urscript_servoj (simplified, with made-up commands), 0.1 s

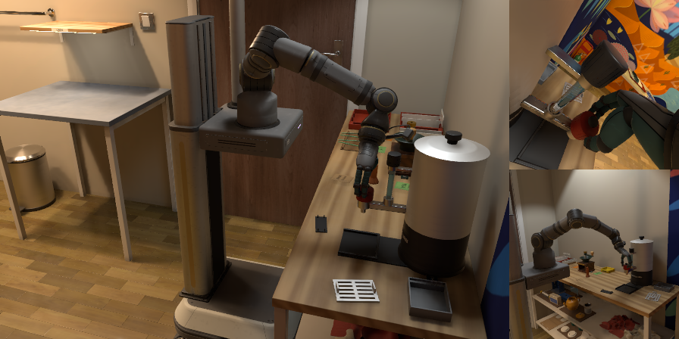R joints 71 59 59 90 88 -79 -62, 438 -333 165, 0 -1 -100, -23 -97 1, 31, tips 2 18 103, 20 62 105, 6 61 105. Torso joints 578. Base. Camera 485 -1323 661, -28 86 -42, 95 31 -1
servoj([1.2384, 1.0265, 1.0372, 1.5771, 1.5426, -1.3718, -1.0854])
rq_move(157)
set_thumb([0.002, 0.018, 0.103])
set_index([0.020, 0.062, 0.105])
set_middle([0.006, 0.061, 0.105])
set_torso([0.578])
set_base([0.000, 0.000, 0.0000])

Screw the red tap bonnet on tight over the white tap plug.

servoj([1.2349, 1.0291, 1.0398, 1.5707, 1.5460, -1.3716, -1.0895])
rq_move(147)
set_thumb([0.004, 0.017, 0.103])
set_index([0.020, 0.064, 0.105])
set_middle([0.006, 0.063, 0.105])
set_base([0.000, 0.000, 0.0002])
